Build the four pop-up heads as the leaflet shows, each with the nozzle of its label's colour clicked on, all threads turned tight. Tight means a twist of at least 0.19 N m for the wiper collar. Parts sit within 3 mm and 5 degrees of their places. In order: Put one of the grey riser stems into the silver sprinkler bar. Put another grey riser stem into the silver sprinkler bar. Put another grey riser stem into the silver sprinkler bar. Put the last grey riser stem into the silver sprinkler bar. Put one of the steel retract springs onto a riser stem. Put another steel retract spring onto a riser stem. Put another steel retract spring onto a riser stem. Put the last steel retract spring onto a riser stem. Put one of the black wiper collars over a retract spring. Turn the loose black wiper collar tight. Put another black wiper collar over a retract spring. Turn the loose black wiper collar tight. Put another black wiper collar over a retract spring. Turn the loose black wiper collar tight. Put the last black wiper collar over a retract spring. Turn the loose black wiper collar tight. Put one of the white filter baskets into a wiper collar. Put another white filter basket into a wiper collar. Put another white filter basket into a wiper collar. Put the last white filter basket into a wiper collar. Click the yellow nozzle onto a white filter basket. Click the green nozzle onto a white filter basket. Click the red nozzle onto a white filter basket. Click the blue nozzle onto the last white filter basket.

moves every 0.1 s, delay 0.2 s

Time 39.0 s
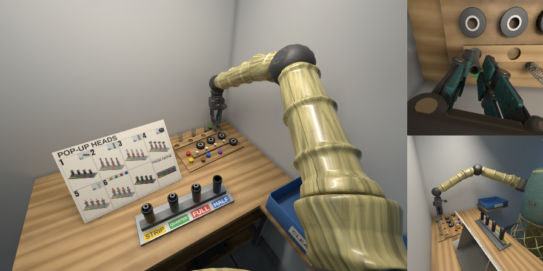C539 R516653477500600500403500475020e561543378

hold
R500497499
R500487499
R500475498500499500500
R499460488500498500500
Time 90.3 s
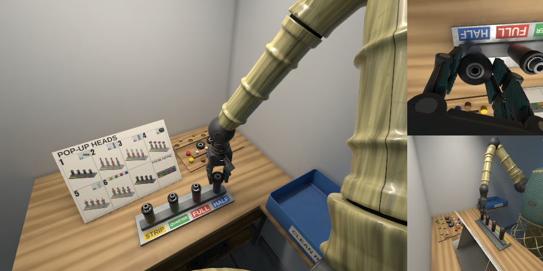C539 R512644363500600500400500499049e565482338

R501499501500555499500
R501499501500555500500
R501499501500556499500
R501499501500556499500e465495489
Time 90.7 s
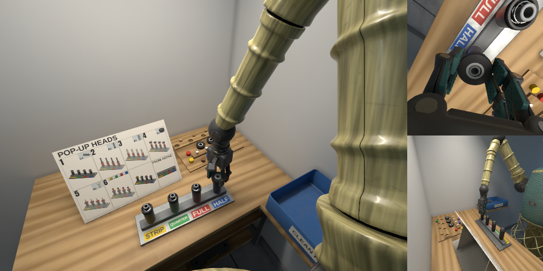C539 R512645363499600500433500574049e548477333

R501499501500555499500e469496490
R501499501500555499500
R501499501500556499500e471498490
R501499501500556499500
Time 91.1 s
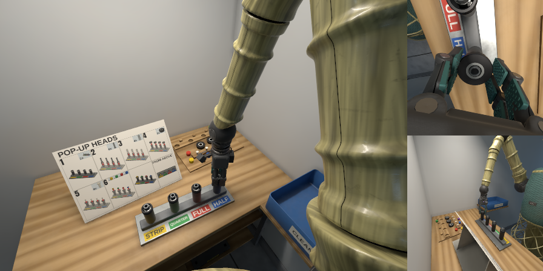C539 R513645363499600500500500600049e534474329

R501499501500554499500
R501499501500546499500
R501498502500535499513e469502490
R501498502500519500500
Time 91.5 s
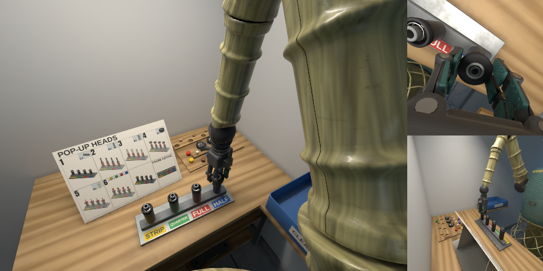C539 R512645363499600500580501560049e522474325

Re488501495
hold
R500500499500496499500
R499500499500476499500
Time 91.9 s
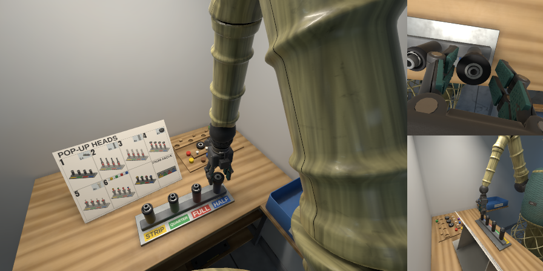C539 R513645363499600500595501530062e515475322

R499500499500455500500e523498508
R500500500500446500500
R501500500500445500500e529499509
R499500499500444500500
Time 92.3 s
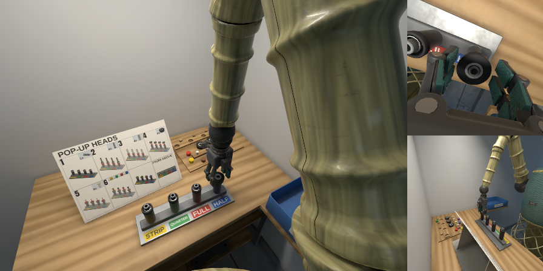C539 R513645363500600500579500561062e518474323

R499500499499445500500
R500500500499445500500
R500500500500445500500e529502509
R500500500500445500500
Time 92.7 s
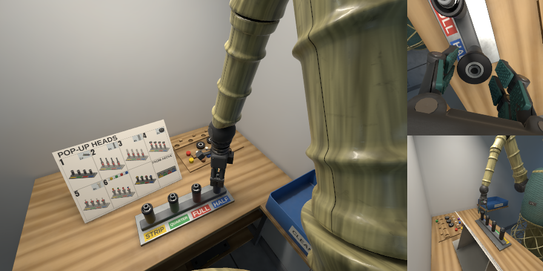C539 R513645363500600500508500600062e529474327

R500500499500445500500
R499500499500445500500e533506511
R499500499500444500500
R500500500500444500500
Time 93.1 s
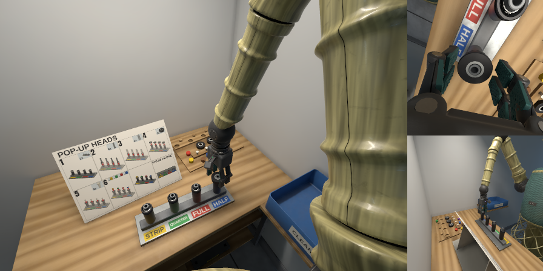C539 R512645363500600500431500572062e542475331

R500500500500445500500e543514513
R500500500500445500500
R500500500500445500500e546520514
R499500499500445500500
